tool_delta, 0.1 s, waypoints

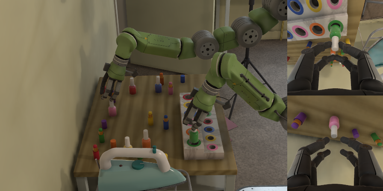R -196 842 1415, -41 91 -9, 23 0 -97, 24, tips 18 -20 147, 18 20 147, -18 20 147, -18 -20 147. L 117 813 1149, -42 91 8, -19 0 -98, 10, tips 18 13 146, 18 -14 146, -18 -5 143, -18 5 143. Base. Camera 946, -3 52 86, 100 5 0

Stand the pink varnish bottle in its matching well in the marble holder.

R506498508500500501501i500499500m500499500r500501500 L504501508500500500490t500482491i500527486m500518490r500482490 B500500500
